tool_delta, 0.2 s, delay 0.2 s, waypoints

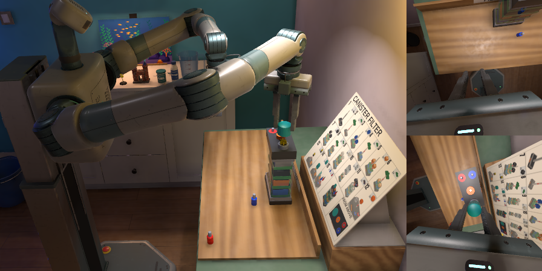R 220 600 1026, 0 100 0, 91 0 -42, 41. L 20 670 1278, 0 100 0, 1 0 -100, 37. Base. Camera 1720, -3 52 85, 100 5 0

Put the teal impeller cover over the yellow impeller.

R500501524500500500498 L500500500 B500500500
